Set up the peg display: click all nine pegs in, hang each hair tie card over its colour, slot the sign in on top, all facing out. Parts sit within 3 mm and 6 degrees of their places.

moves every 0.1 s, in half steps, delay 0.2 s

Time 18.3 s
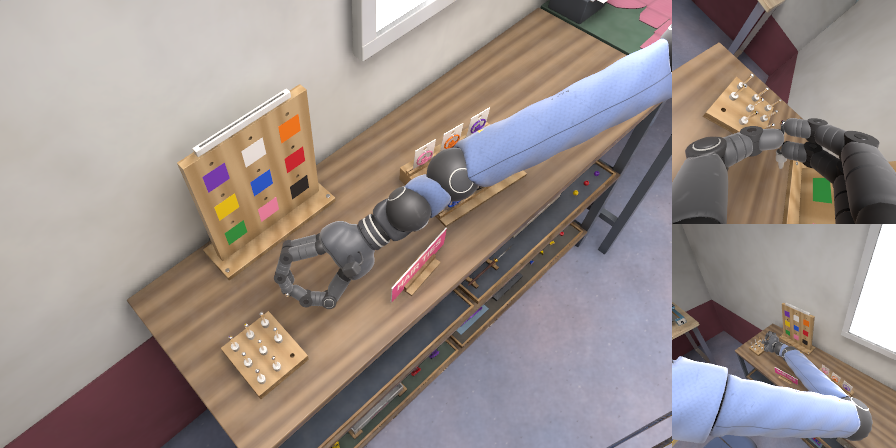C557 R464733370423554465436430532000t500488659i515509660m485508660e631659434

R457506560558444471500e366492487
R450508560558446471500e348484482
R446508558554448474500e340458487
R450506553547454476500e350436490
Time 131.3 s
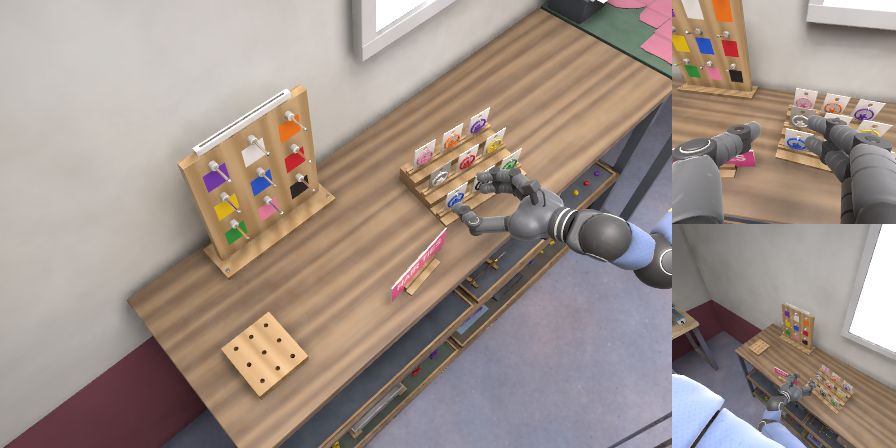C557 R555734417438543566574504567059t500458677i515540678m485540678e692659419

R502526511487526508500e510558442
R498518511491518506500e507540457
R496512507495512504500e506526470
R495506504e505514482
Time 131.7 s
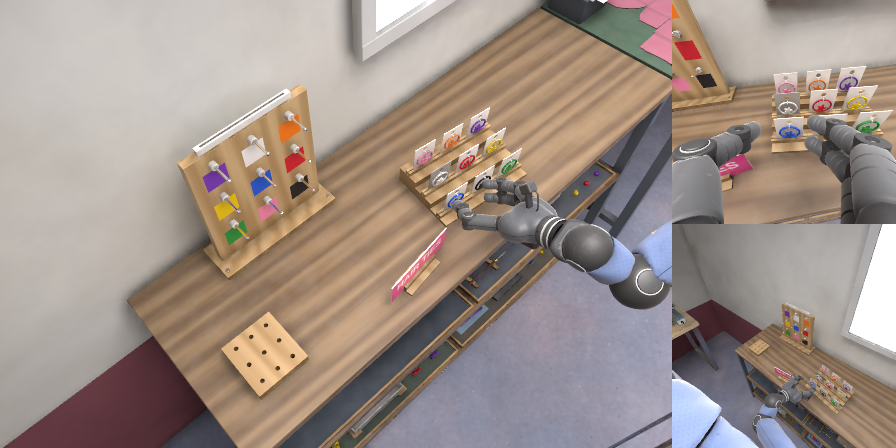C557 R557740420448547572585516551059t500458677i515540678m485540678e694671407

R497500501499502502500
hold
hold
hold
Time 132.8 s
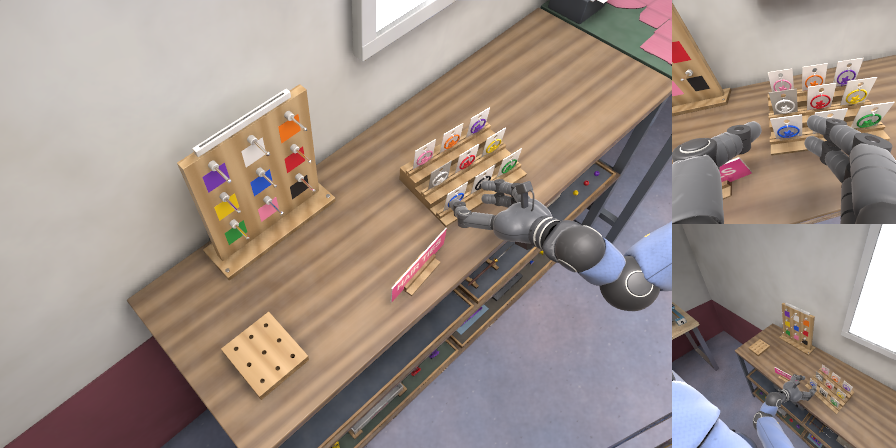C557 R556742422450547573586518548059t500458677i515540678m485540678e694674405

R481522528
R483512522500500500500
R489504512
R494500506e497490512
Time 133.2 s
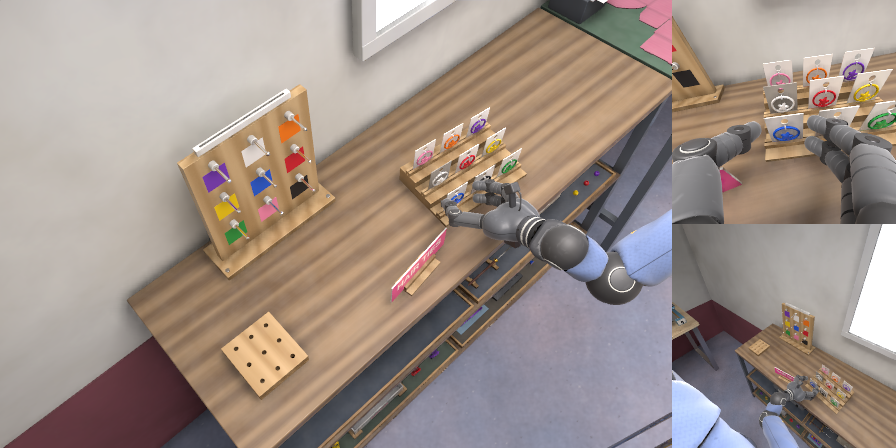C557 R552749428450547573586517548059t500458677i515540678m485540678e691675406

Re498490511
hold
hold
Rt500503500i500498500m500498500
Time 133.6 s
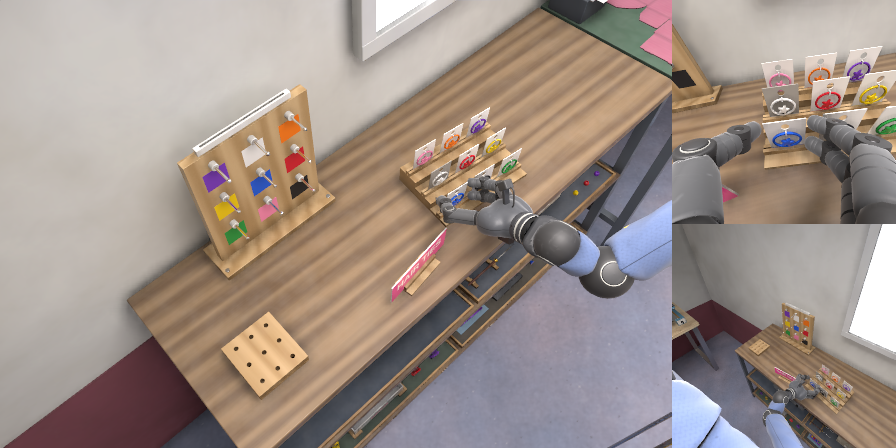C557 R551749429450547573586517548059t500458677i515540678m485540678e690674407

Rt500505500i500496500m500495500
Rt500505500i500495500
Rt500502500i500498500m500498500
Rt500502499i500498500m500499500
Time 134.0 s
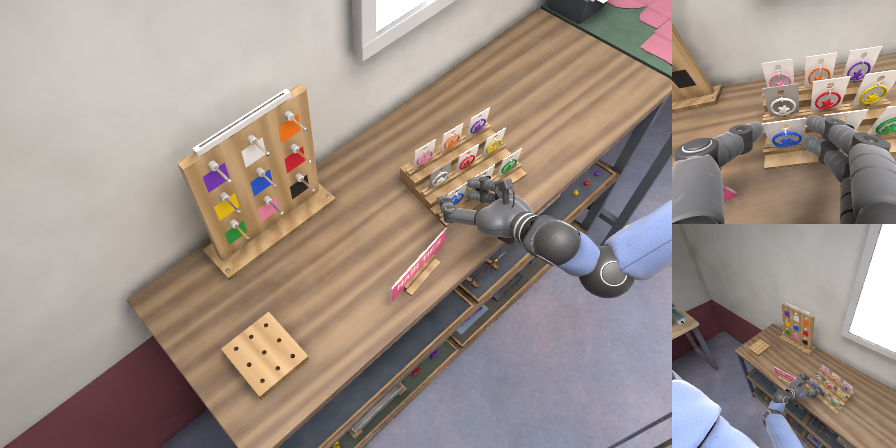C557 R551749429450547573586517548052t500462677i515537678m485536678e690674407

Rt500504499i500497500m500498500
hold
Rt500503500
hold
Ri500496499
R499486497i500495499
R501472496
R491454484
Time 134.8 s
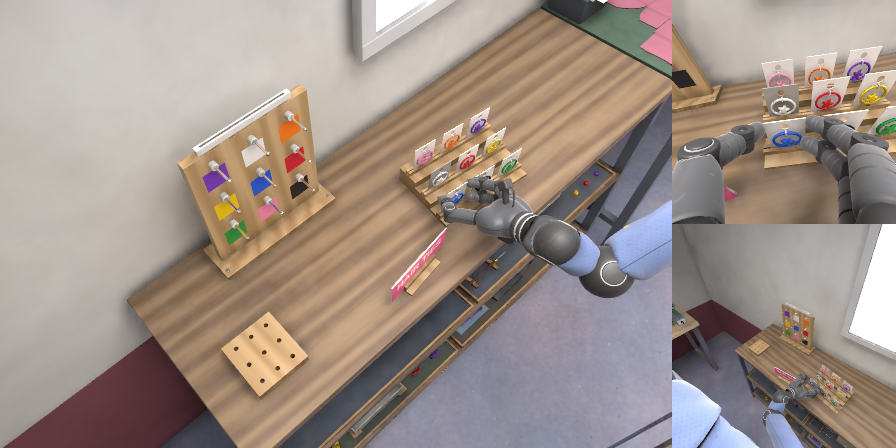C557 R551749429450547573586517548050t500463677i515537678m485534678e690674407

R476440472e488510499
R446432459502498501500e463532490
R416436449e438556478
R398444448502496501500e419566470
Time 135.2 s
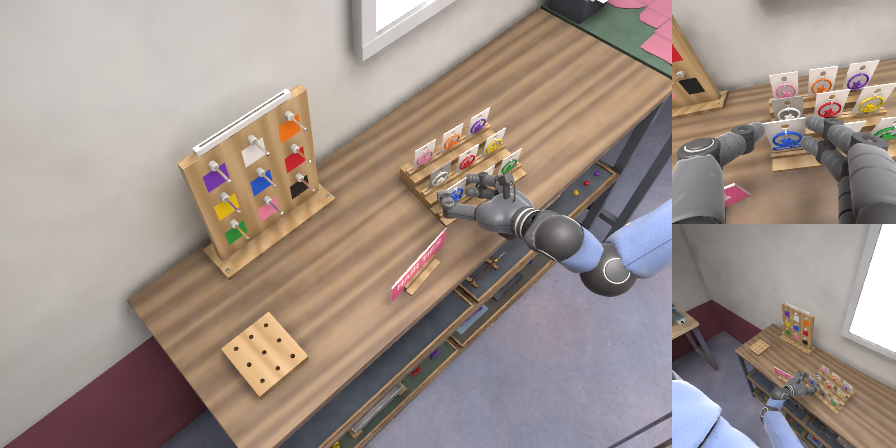C557 R547739426450547573586517548050t500463677i515537678m485534678e687677406

R390452452500496500500e410564469
R385458456500494500500e402558470
R385462459e396552471
R382466464502494501500e393546473
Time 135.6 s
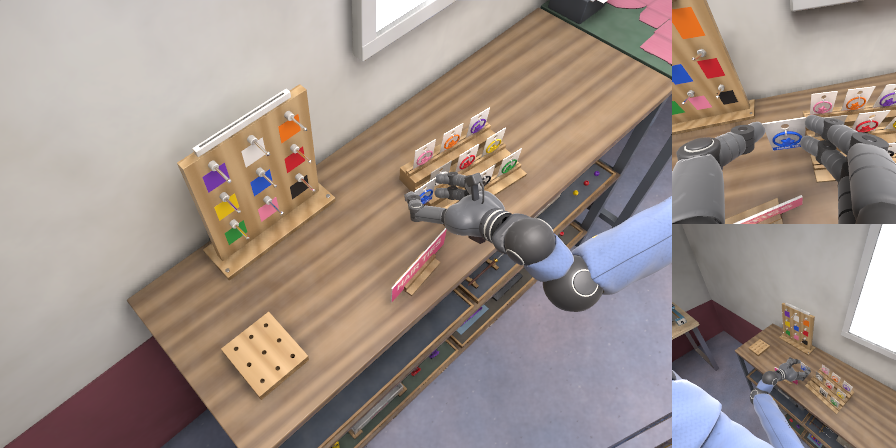C557 R526728416448547571584517551050t500463677i515537678m485534678e668691399

R380466467502494501500e393536476
R380470470500494500500e392528481
R381470473499494502500e393518483
R380472477499494502500e397510488
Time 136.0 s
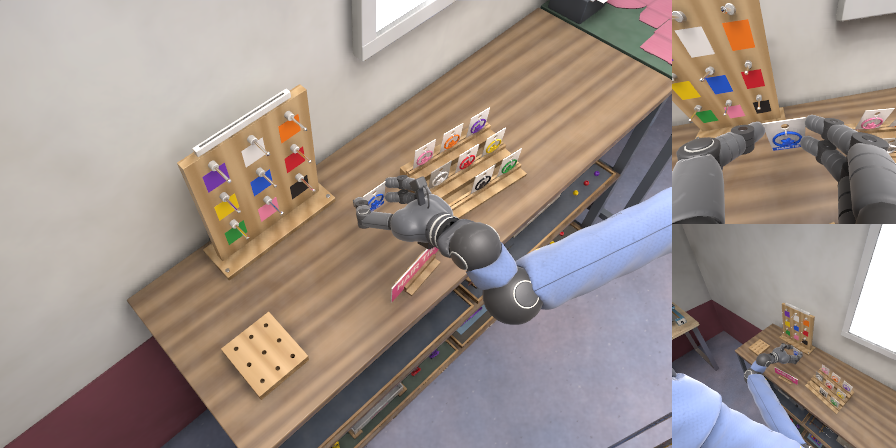C557 R500722409445547569582517554050t500463677i515537678m485534678e644700392

R386476483e405502491
R400480488500496500500e420498494
R420484494500496500500e442496497
R445488499500496500500e466496504
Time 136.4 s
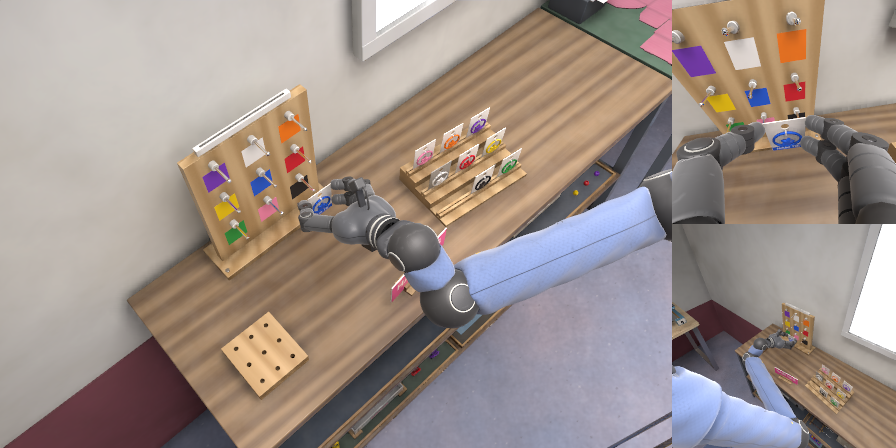C557 R475717405443547567581517556050t500463677i515537678m485534678e622702388

R466492504e484494506
R484496502
hold
hold
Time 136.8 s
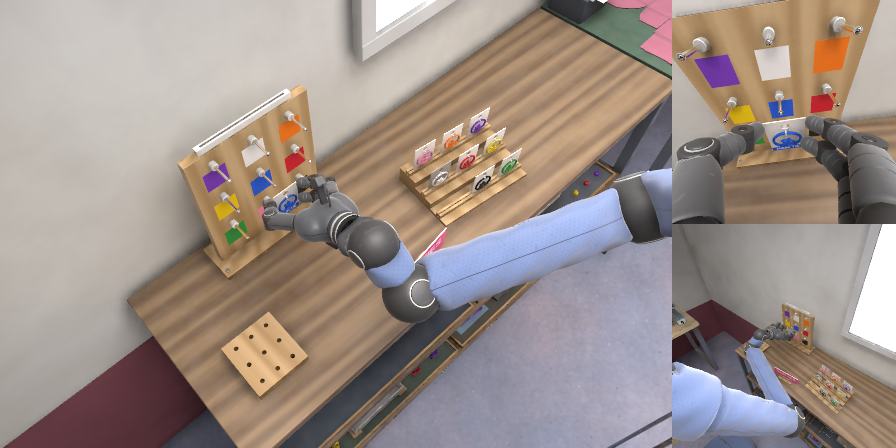C557 R464716406442547566580517558050t500463677i515537678m485534678e615702388

hold
hold
hold
R499496497
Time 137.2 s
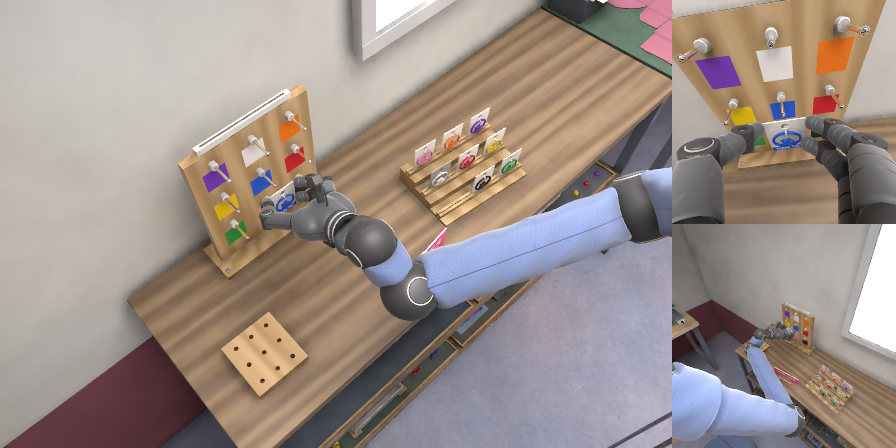C557 R464716406442547566580517558050t500463677i515537678m485534678e616702388

R497494501
R492494504
R489496509
R485498512
R484496513
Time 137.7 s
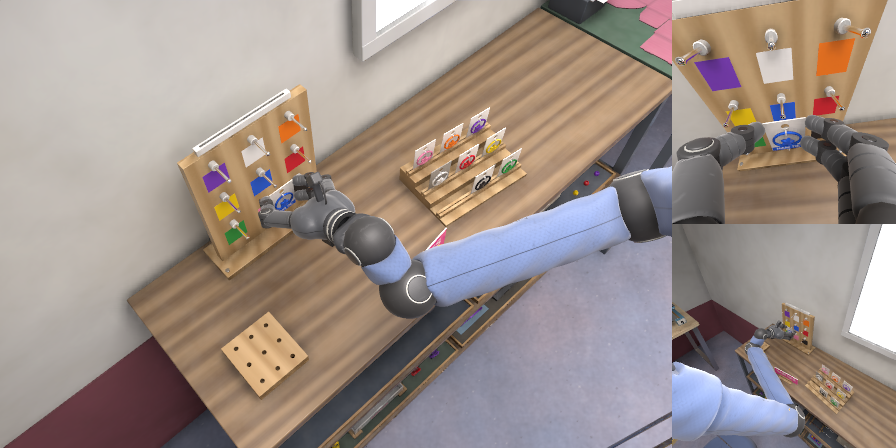C557 R463715407442547566580517558050t500463677i515537678m485534678e615701389

R484496516
R484496516e494494508
R486498514e494494508
R487498513500500500500e497496505
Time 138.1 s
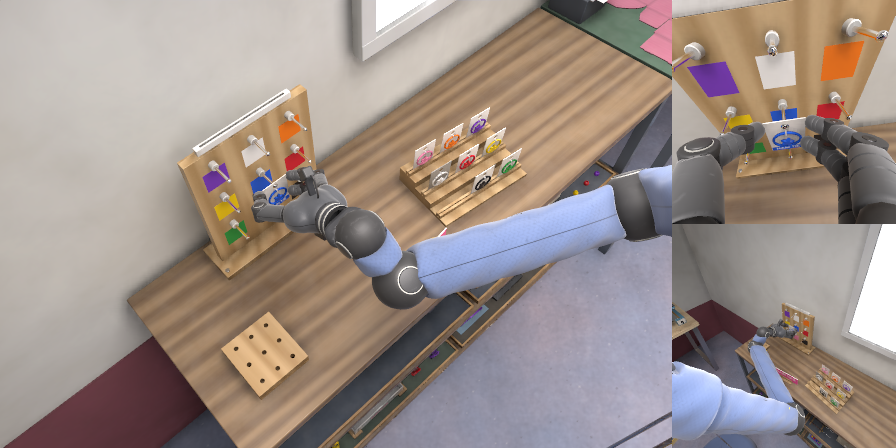C557 R459716411442547566580517558050t500463677i515537678m485534678e614701389

R493500507
R496500499
R499498497
hold
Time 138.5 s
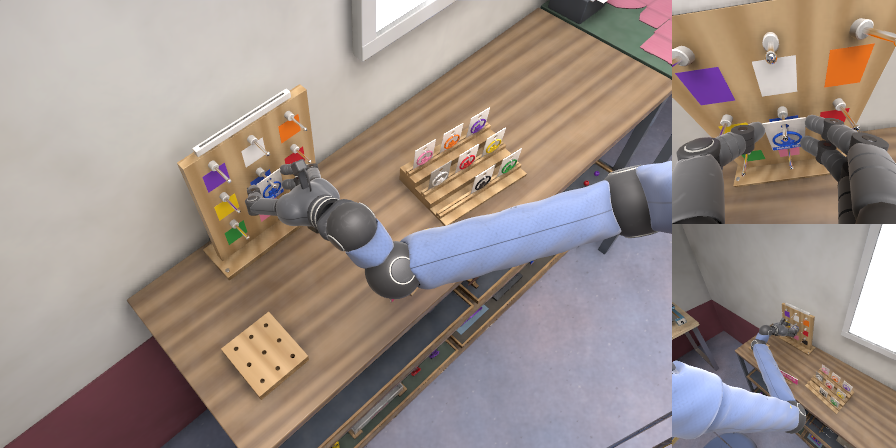C557 R457716413442547566580517558050t500463677i515537678m485534678e613700390

hold
hold
Rt500502500i500498500
Rt500499500i500499500
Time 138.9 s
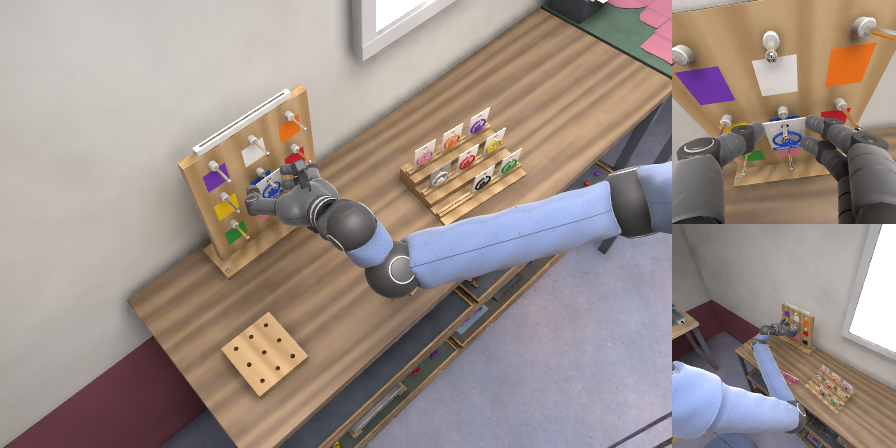C557 R457716413442547566580517558050t500463677i515537678m485534678e613700390

Rt500498500i500502500m500502500
Rt500497500i500503500m500503500
Rt500496500i500504500m500505500
Rt500497500i500502500m500505500
hold
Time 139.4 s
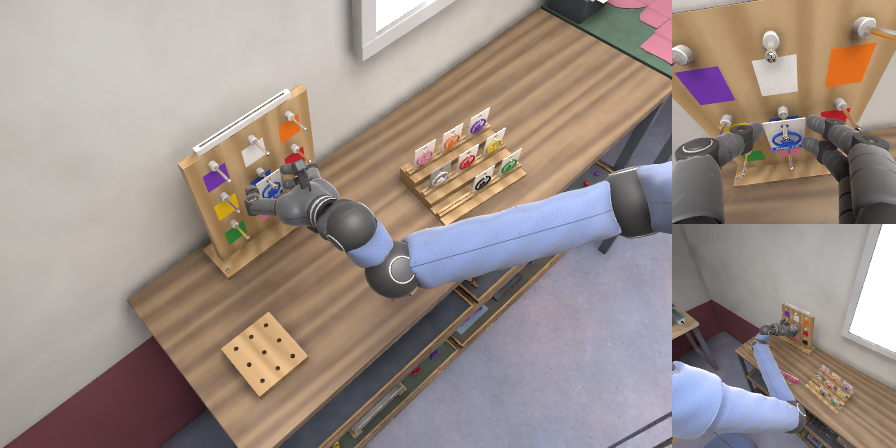C557 R457716413442547566580517558055t500460677i515539678m485536678e613700390

hold
R506496492
R515494481
R537494467e514504500
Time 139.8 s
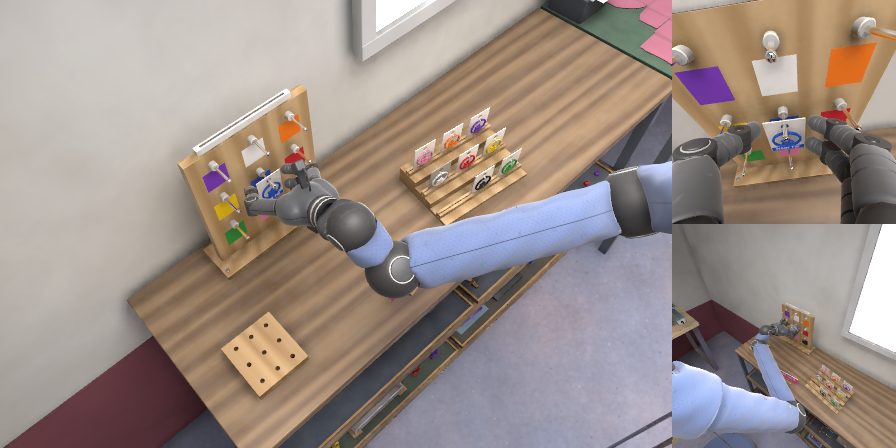C557 R457716413442547566580517558059t500458677i515540678m485540678e613700390

R562496455500502500500e527506499
R589504464500504500500e549508499
R612514484500506500500e579504505
R628524507501508498500e602498513
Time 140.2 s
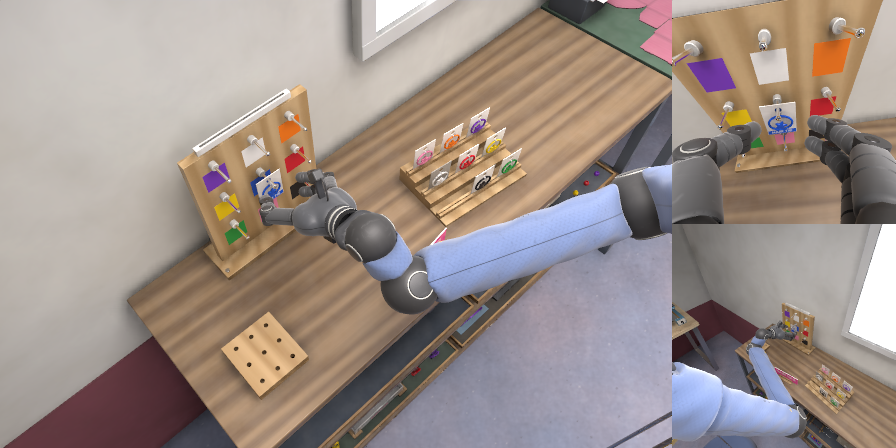C557 R469716406442547567580518557059t500458677i515540678m485540678e620702390

R632526519e615488522
R630528525502506501500e622478527
R629528527502506501500e626468532
R628526528e624456535
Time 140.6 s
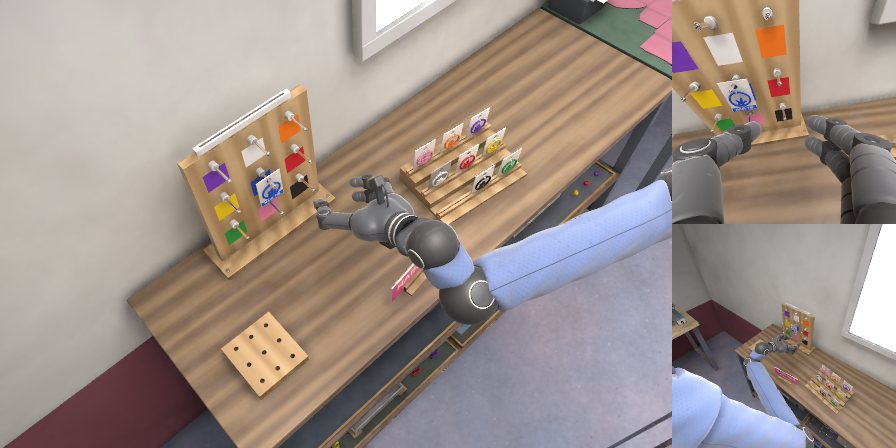C557 R496722410445547569582518554059t500458677i515540678m485540678e643699394

R627526530501504498500e622448537
R627526530500504500500e620436537
R627526530500504500500e619426539
R626526532500504500500e613418540
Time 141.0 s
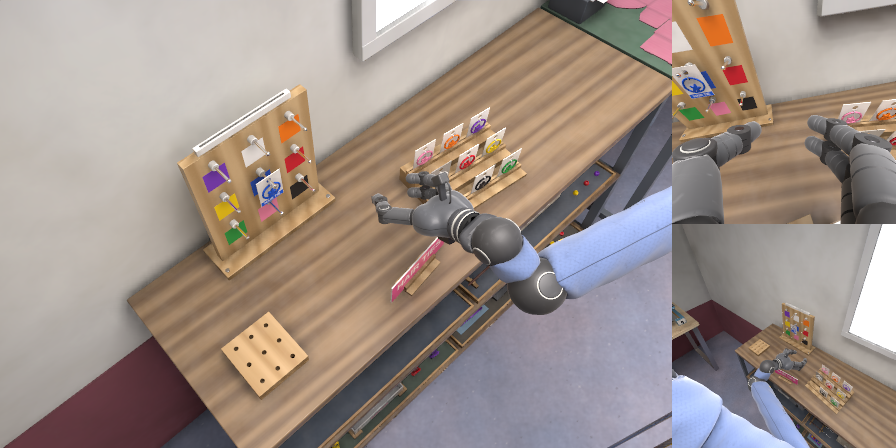C557 R520727416447547570584517552059t500458677i515540678m485540678e663692399

R626526532500504500500e606412540
R627528533e600404538
R623528532501502498500e590404534
R610526530e574412530
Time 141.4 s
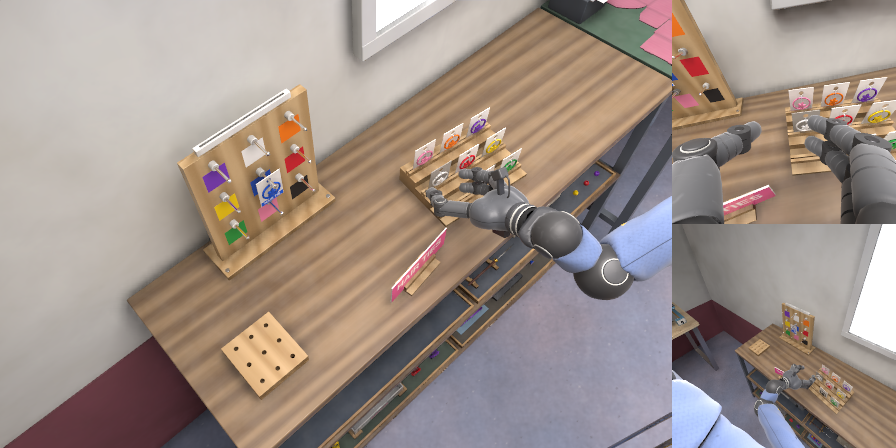C557 R550734424449547572585518549059t500458677i515540678m485540678e691672408

R592522528500502500500e556424524
R566518523e537444517
R540512515500502500500e518464512
R520508506
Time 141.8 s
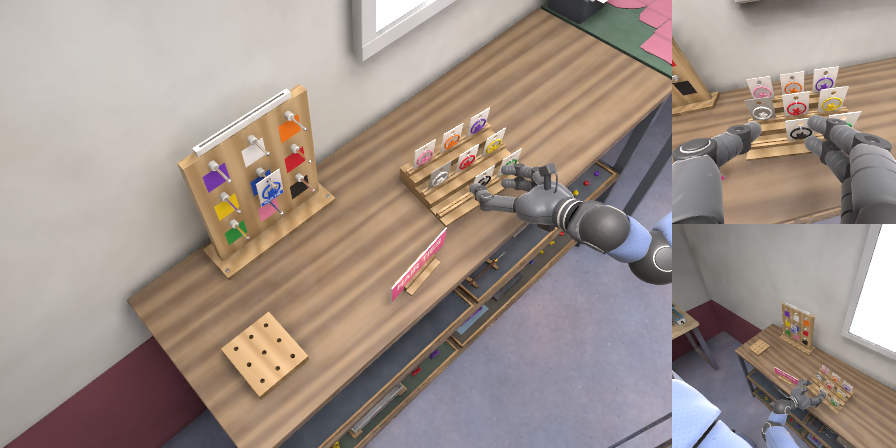C557 R570739430449547572586518549059t500458677i515540678m485540678e704657413

R508502503
hold
hold
hold
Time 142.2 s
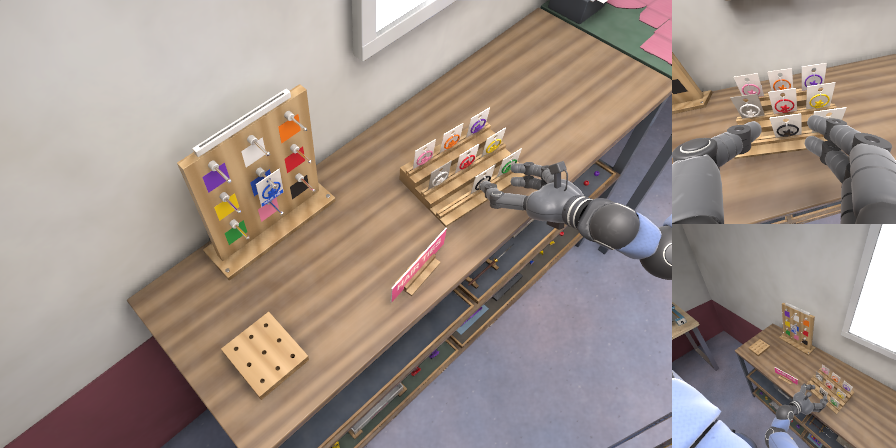C557 R573741432450547573586518548059t500458677i515540678m485540678e705654414

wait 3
R496510502
R491522510
R484530523501502498500
R480530530
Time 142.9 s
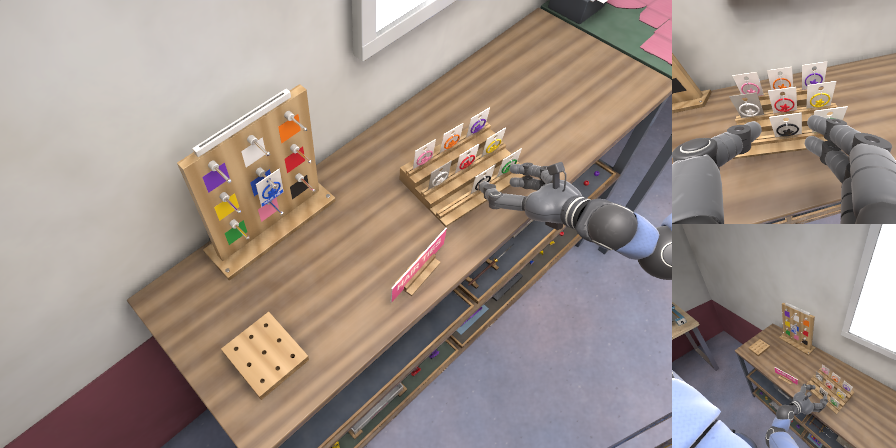C557 R572744433450547573586517548059t500458677i515540678m485540678e704656414

R479522527
R483512522
R488502514
R496498507
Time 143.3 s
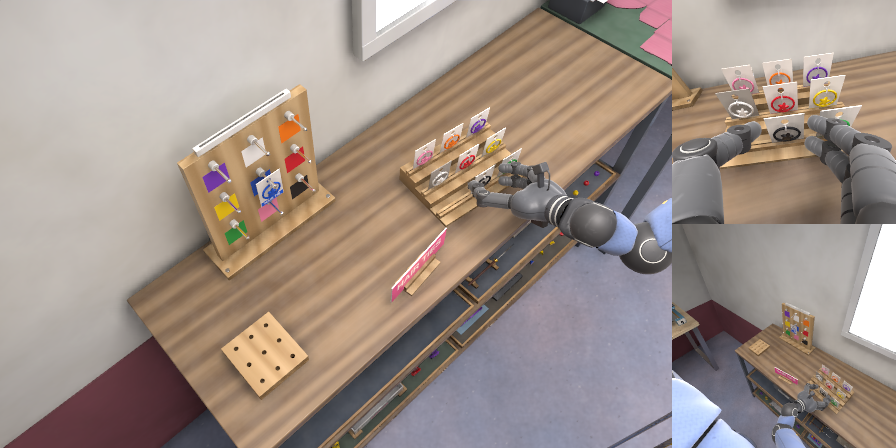C557 R568749439451547573587517547059t500458677i515540678m485540678e701658414

R499496502
hold
hold
hold
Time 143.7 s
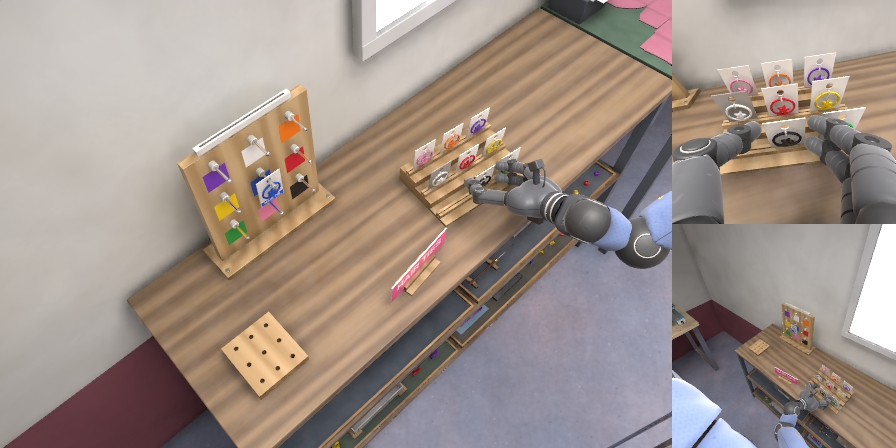C557 R567749441451547573587517547059t500458677i515540678m485540678e701658414

Rt500505500i500495500m500495500
hold
Rt500501500i500499500m500500501
Rt500503499i500497499m500498500
hold
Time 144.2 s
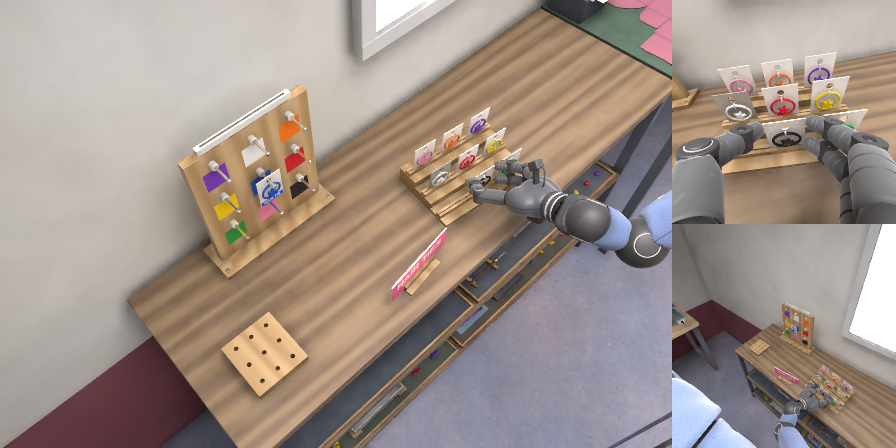C557 R567749441451547573587517547053t500462677i515537678m485536678e701658414

Rt500504499
hold
hold
R501482496i500497500m500499500
R496464492
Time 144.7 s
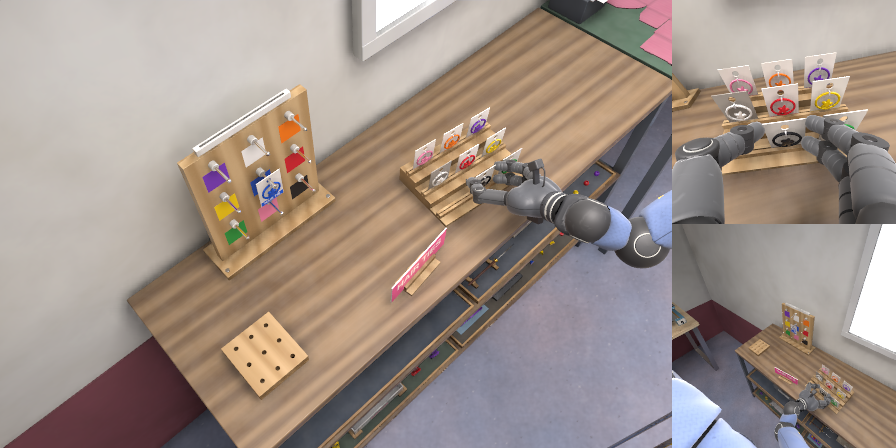C557 R567749441451547573587517547051t500463676i515537678m485535678e701658414

R473448479500498500500e492492512
R445438463e477512506
R414440452502496501500e457544493
R390450445502494501500e439570480
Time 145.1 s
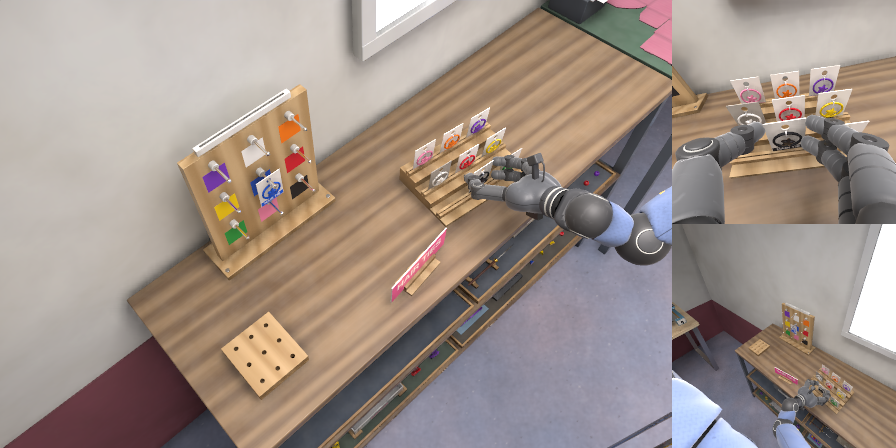C557 R561740437450548572586517548050t500463676i515537678m485534678e699658415

R375464445502494501500e423584475
R372476447500494500500e411584471
R370486449500494500500e402578470
R369494451500494500500e398572470
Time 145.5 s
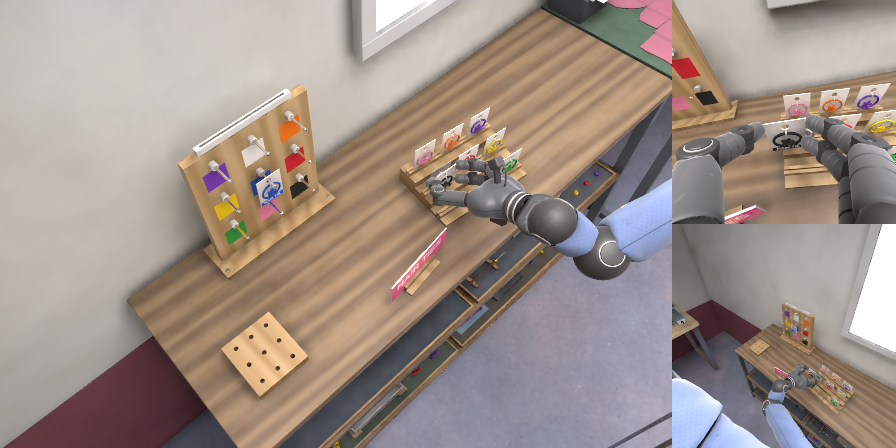C557 R536732426447547570584517552050t500463676i515537678m485534678e682676410

R369500455501494503500e395562470
R367508461499494502500e395552473
R368516471500494500500e398540480
R372520482500494500500e405530484
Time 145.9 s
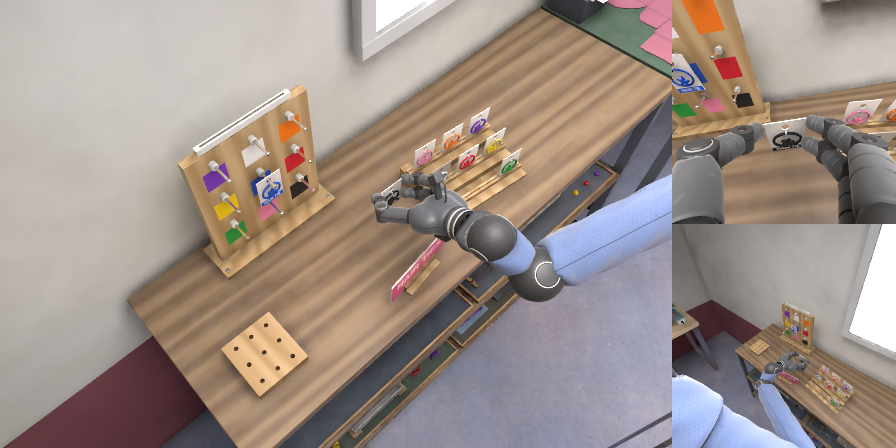C557 R508733417444547568582517555050t500463676i515537678m485534678e659691402

R390520498500494500500e423516492
R413518511e445506499
R444512518e471498504
R471506519499498502500e490496508
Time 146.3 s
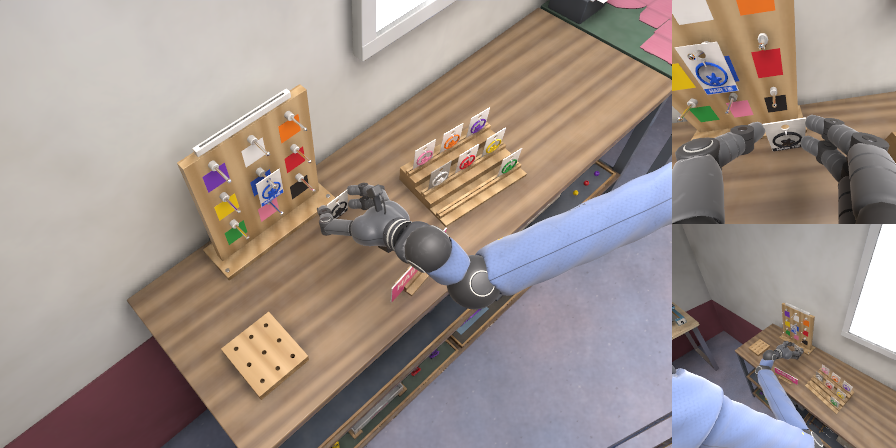C557 R484738417442547567580517557050t500463676i515537678m485534678e640696398

R491500510
hold
hold
hold
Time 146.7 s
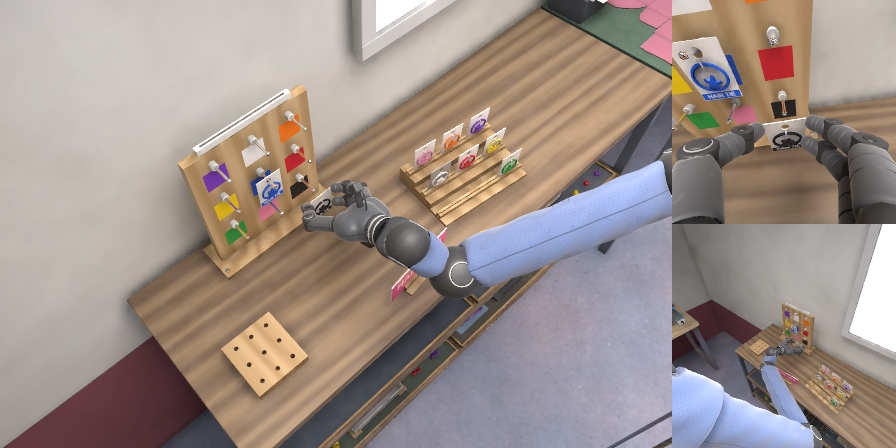C557 R480739419442547566580517558050t500463676i515537678m485534678e638696399

hold
hold
R501498498
hold
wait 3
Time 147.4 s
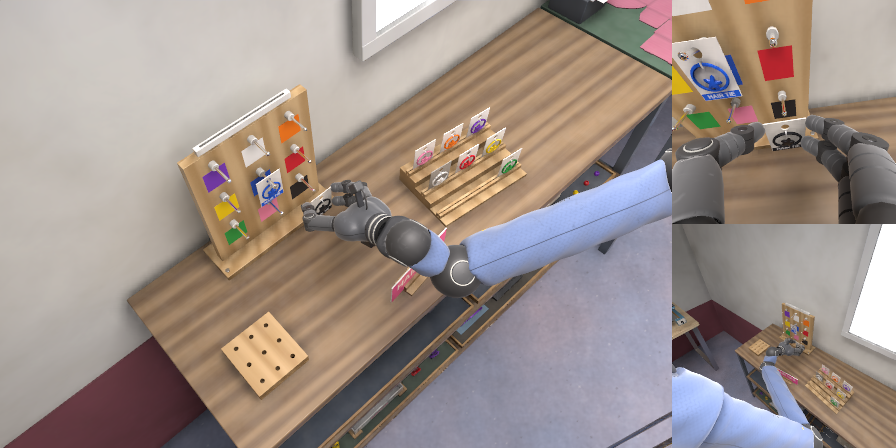C557 R480739419441547566580518558050t500463676i515537678m485534678e638696399

hold
Rt500502500i500495499
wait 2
R496496502501502498500
R493498507504506498500
R488498511
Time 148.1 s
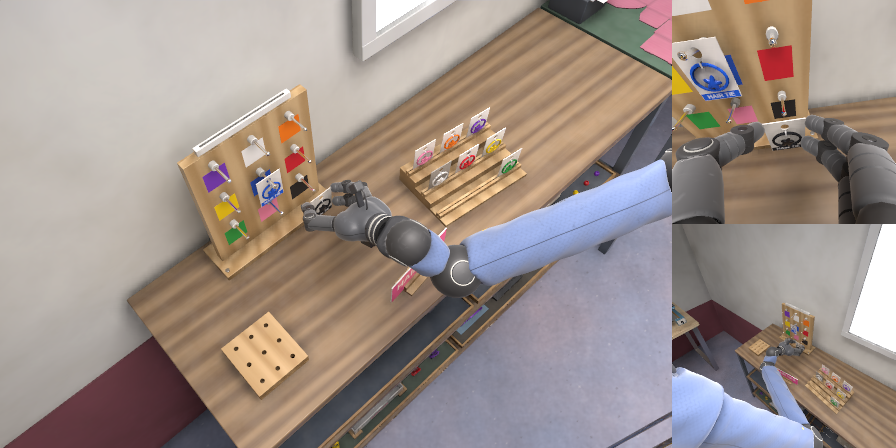C557 R480739420442547566580517558050t500463676i515536678m485534678e638696399

R485496512
R486494514
R486496514
R486498514e494494508
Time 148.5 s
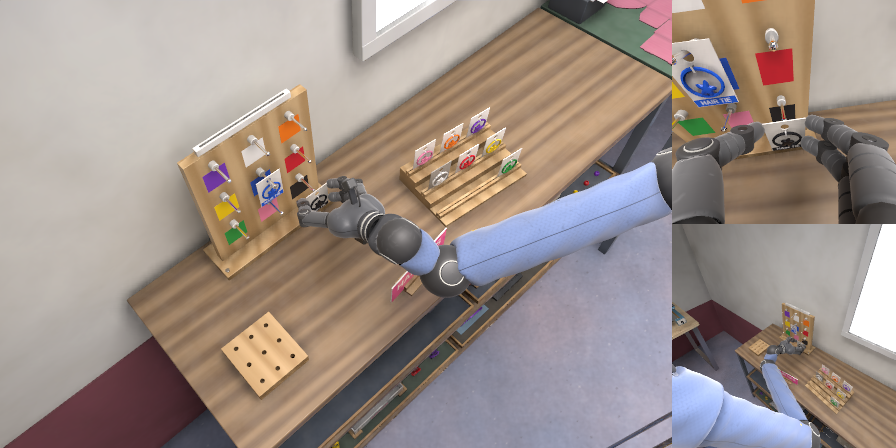C557 R477739423444547568581516556050t500463677i515536678m485534678e634696398

R484496516e493492510
R484498516
R485498512
R491498506
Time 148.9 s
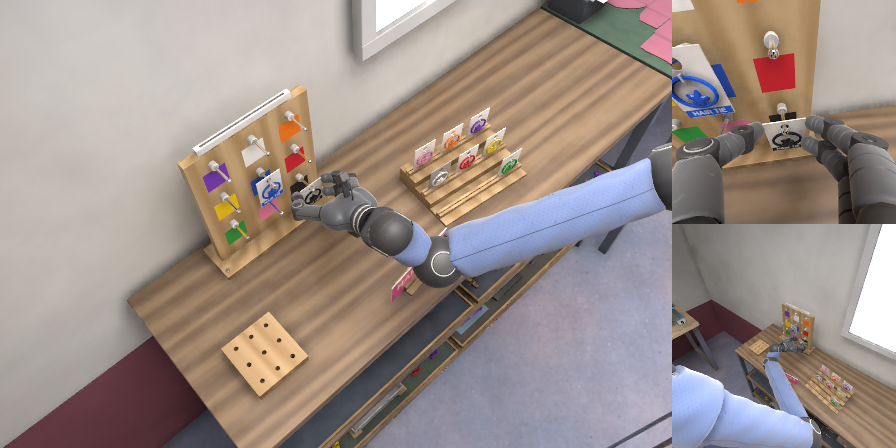C557 R473739427444547568581516556050t500463677i515536678m485534678e632696399

R496498502
hold
hold
hold
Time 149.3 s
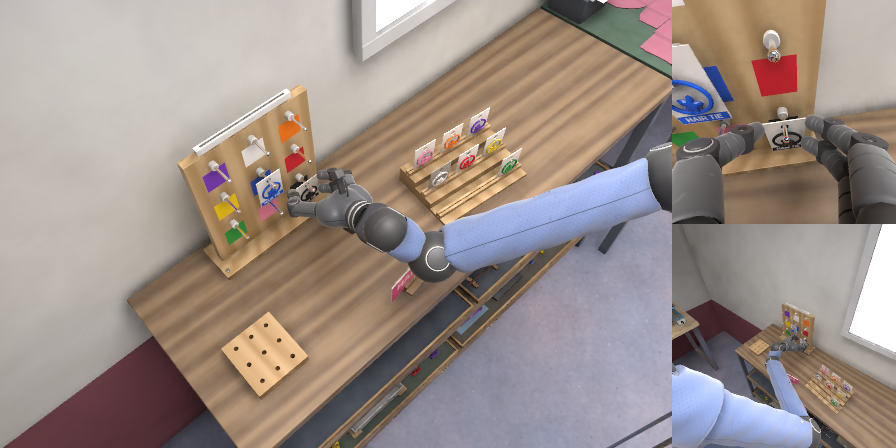C557 R472739428444547568581516556050t500463677i515536678m485534678e631696399

R499496494
hold
hold
hold
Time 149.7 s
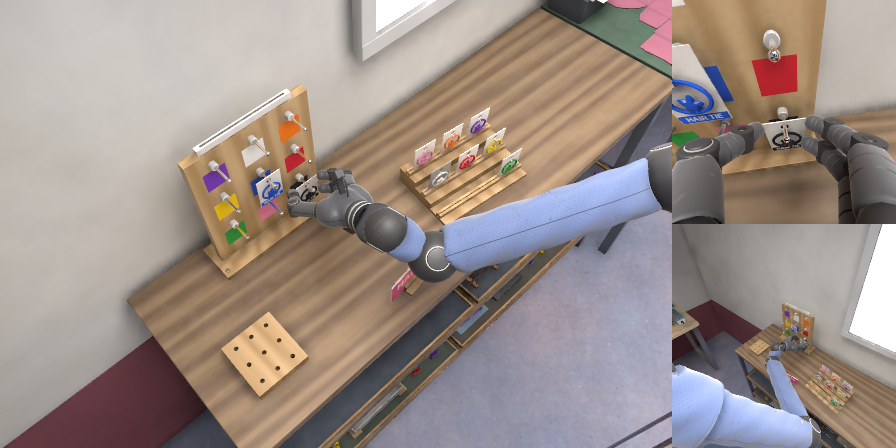C557 R472739428444547568581516556050t500463677i515536678m485534678e631696399

Rt500501500i500498500
Rt500501500i500499500
Rt500498500i500502500m500502500
Rt500497500i500503500m500503500
Rt500496500i500504500m500504500
Ri500502500m500504500
Rm500503500
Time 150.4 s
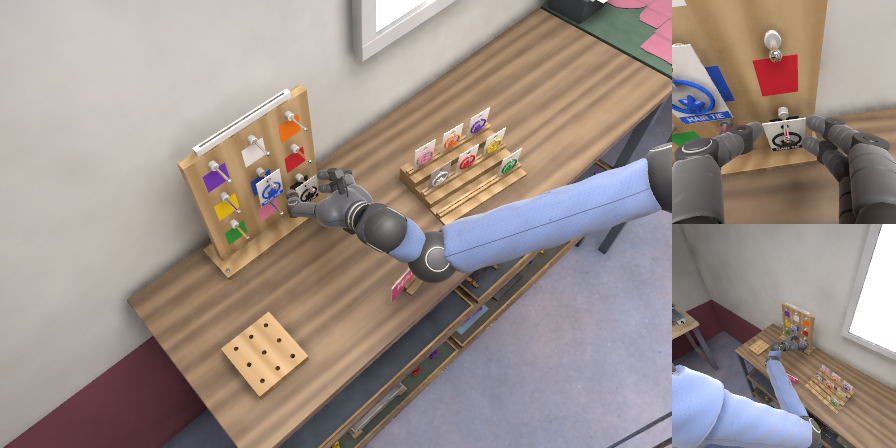C557 R472739428444547568581516556056t500460677i515539678m485537678e631696399

hold
R506496492
R515494481m500501500
R535492466e523498501
R560488454500502500500e538498504
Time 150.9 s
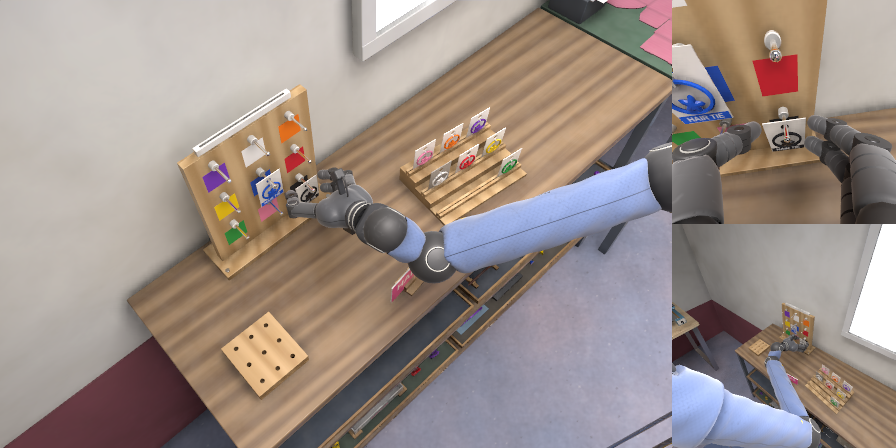C557 R473739427444547568581516556059t500458677i515540678m485539678e632696399

R589486457e560496504
R613488468500504500500e580492506
R630490486500506500500e598480513
R634494501e606470518
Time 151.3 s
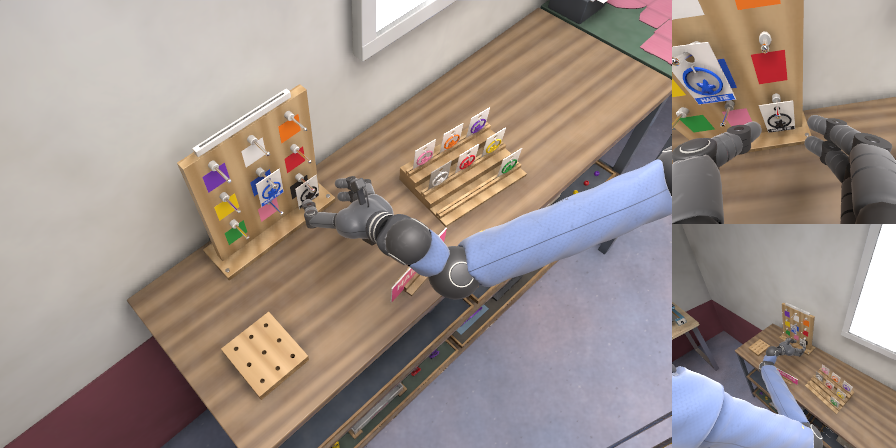C557 R487737419444547568581516556059t500458677i515540678m485540678e644695400

R634496513502506501500e610458523
R632496519e610448526
R631498523500504500500e611438529
R632500526500504500500e611430532
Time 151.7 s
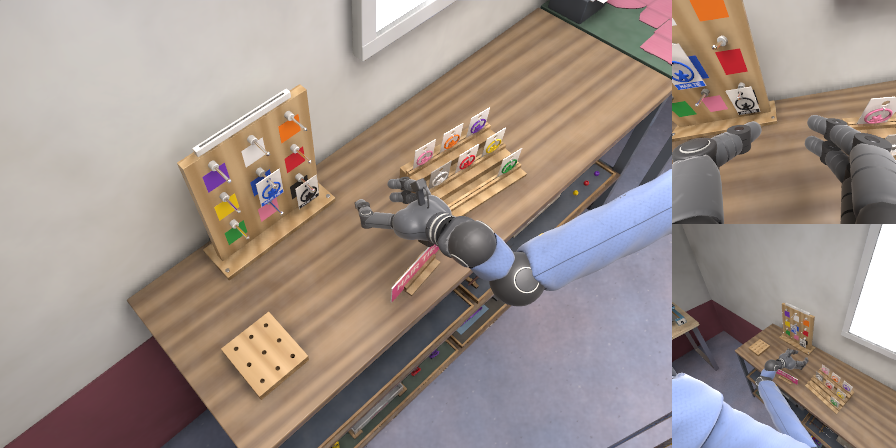C557 R515736420446547570583517553059t500458677i515540678m485540678e667687405

R631500531500504500500e606418533
R629500534500504500500e599410533
R628502536500504500500e591402533
R628504536e584396533
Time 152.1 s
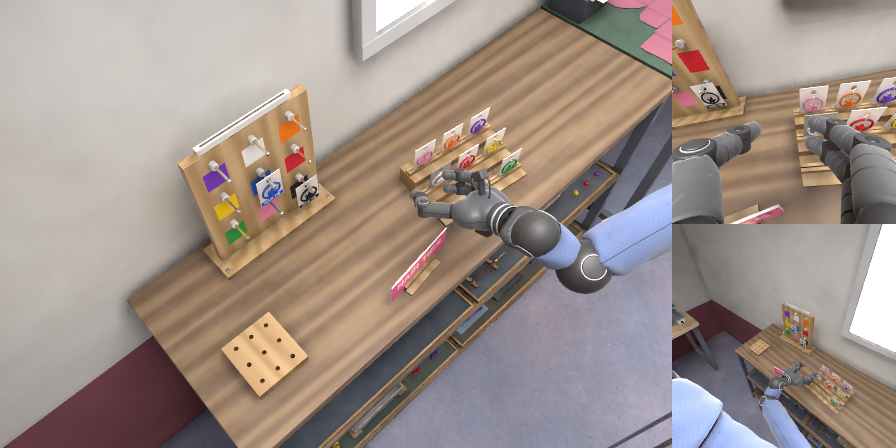C557 R543737427448547571584517551059t500458677i515540678m485540678e689670411

R624504538500504500500e574394533
R621506538e565396529
R611508536e553402526
R591508533e538420518
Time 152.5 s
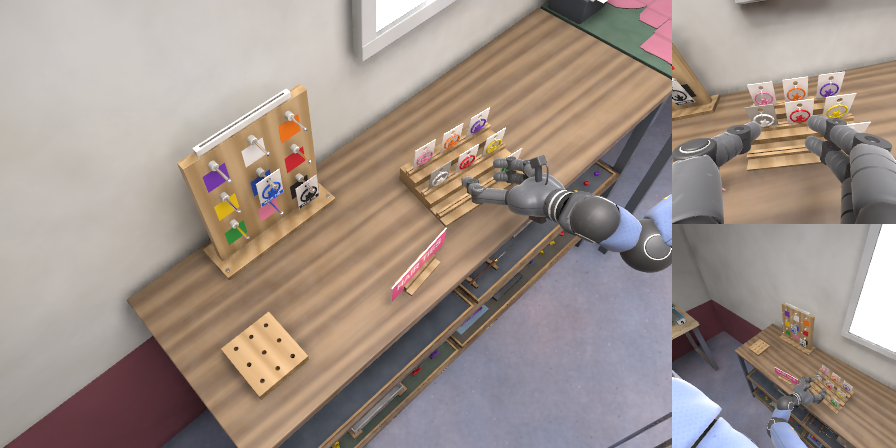C557 R570738435449547572586518549059t500458677i515540678m485540678e705649417

R564506526500502500500e524442514
R538506518e510466509
R519504511501502498500
R508500503
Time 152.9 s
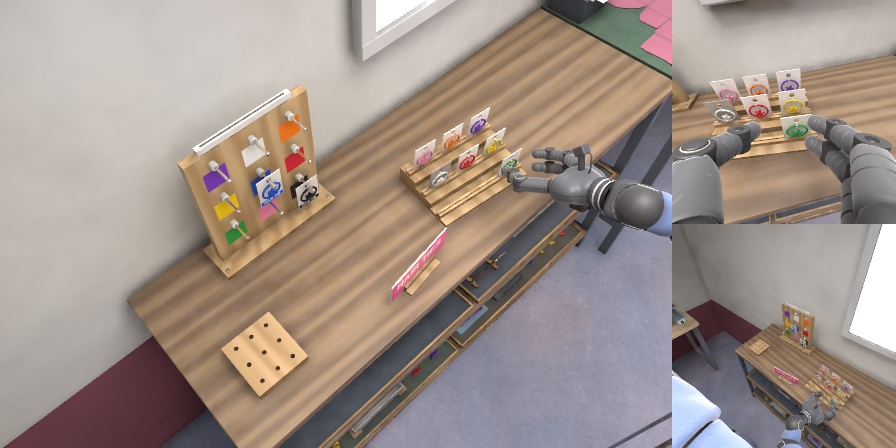C557 R587740442450547572586518548059t500458677i515540678m485540678e711637421

hold
hold
hold
hold
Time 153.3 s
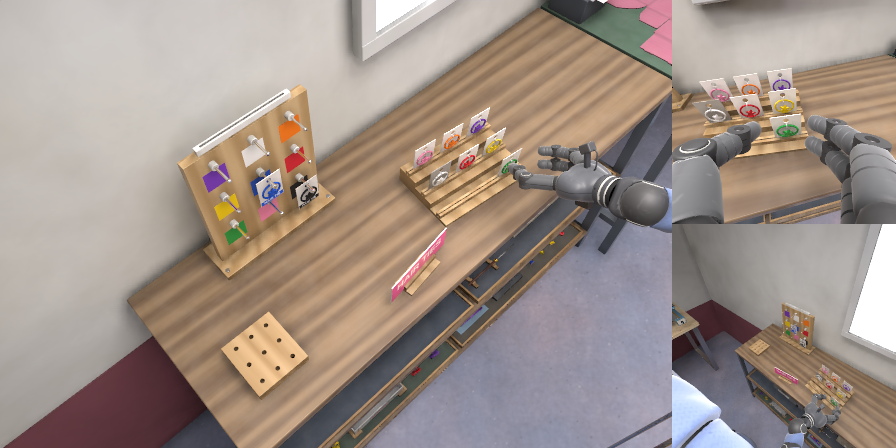C557 R589741443450547573586517547059t500458677i515540678m485540678e711636421

hold
R499498497
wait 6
R496508502
R491522510
R484530523
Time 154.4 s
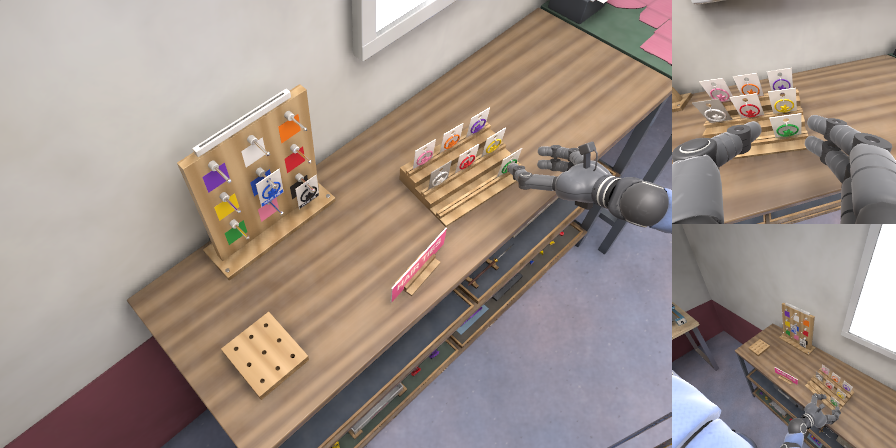C557 R588742444451547573586517547059t500458677i515540678m485540678e711637420

R480530530
R480522530
R483510522500498500500
R488502514
